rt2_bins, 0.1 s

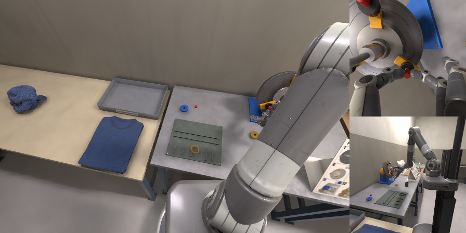R 537 -345 1046, 87 -17 -46, -29 57 -77, 10, tips 0 -19 157, 30 94 176, 0 15 159, -30 94 176. Base. Head 0 54. Camera 13 156 1693, 59 0 -81, 0 -100 0

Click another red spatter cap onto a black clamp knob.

0 128 128 128 128 128 128 255 128 128 128 128 128 128 128 128 128 128 128 128 128 128 128 128 128
